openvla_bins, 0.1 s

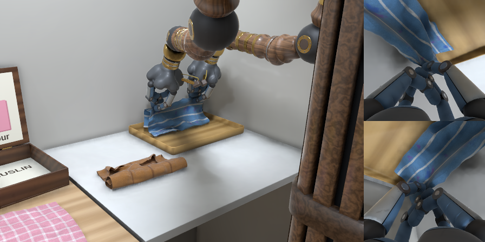R 48 -90 1534, -29 75 60, -58 -64 51, 0, tips 0 -8 177, -25 0 112, 0 12 178, 16 0 148. L -94 -55 1417, -30 74 60, 58 64 -50, 0, tips 0 7 176, -25 0 113, 0 -10 178, 16 0 148. Camera 516, 3 -95 -32

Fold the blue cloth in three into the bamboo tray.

127 134 131 128 128 128 0 128 128 128 128 128 128 128 128 128 128 128 128 128 135 130 127 128 127 0 128 128 128 128 128 128 128 128 128 128 128 128
